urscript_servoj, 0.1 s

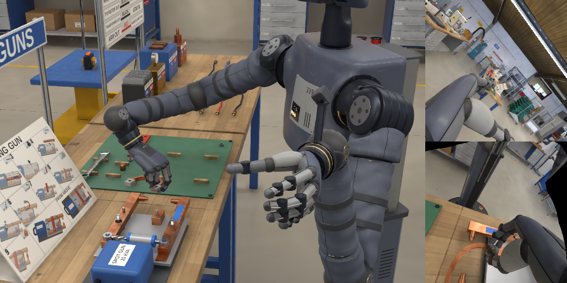R joints 43 47 -47 90 96 -104 -95, 429 -257 106, -4 -5 -100, -68 74 -1, 16, tips 15 28 125, 24 60 125, 6 59 124, -10 43 56, -22 42 51. L joints 21 21 31 141 -6 -74 94, 462 489 501, 100 8 4, 8 -99 -11, 96, tips 15 12 123, 21 -106 124, 4 -106 125, -13 -107 122, -28 -104 102. Torso joints 774. Base. Camera 737 1124 872, -30 -86 -41, -95 33 -1
servoj([0.7582, 0.8165, -0.8234, 1.5762, 1.6763, -1.8143, -1.6543]) # right
rq_move(212) # right
set_thumb([0.015, 0.028, 0.125]) # right
set_index([0.024, 0.060, 0.125]) # right
set_middle([0.006, 0.059, 0.124]) # right
set_ring([-0.010, 0.043, 0.056]) # right
set_little([-0.022, 0.042, 0.051]) # right
servoj([0.3581, 0.3688, 0.5325, 2.4540, -0.1052, -1.2988, 1.6393]) # left
rq_move(0) # left
set_thumb([0.015, 0.012, 0.123]) # left
set_index([0.021, -0.106, 0.124]) # left
set_middle([0.004, -0.106, 0.125]) # left
set_ring([-0.013, -0.107, 0.122]) # left
set_little([-0.028, -0.104, 0.102]) # left
set_torso([0.774])
set_base([0.000, 0.000, 0.0000])

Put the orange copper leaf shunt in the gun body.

servoj([0.8794, 0.7431, -0.9866, 1.5415, 1.6866, -1.8171, -1.7193]) # right
rq_move(251) # right
set_thumb([0.018, 0.059, 0.114]) # right
set_index([0.022, 0.048, 0.121]) # right
set_middle([0.005, 0.046, 0.118]) # right
set_ring([-0.010, 0.044, 0.056]) # right
set_little([-0.021, 0.042, 0.051]) # right
servoj([0.3543, 0.3675, 0.5350, 2.4546, -0.1031, -1.2952, 1.6394]) # left
set_torso([0.775])
set_base([0.000, 0.000, 0.0004])
